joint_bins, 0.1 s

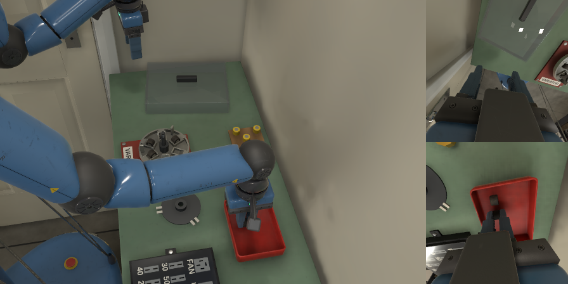R joints -3 22 60 0 -82 -80, 558 -193 33, 0 0 -100, 99 -13 0, 14. L joints 18 4 109 0 -112 -18, 430 330 162, 0 0 -100, 0 -100 0, 60. Torso joints 845. Base. Camera 295 -640 908, 24 60 -76, 94 -33 3

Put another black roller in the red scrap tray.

128 128 128 128 128 128 78 128 128 128 128 128 128 163 128 128 128 128
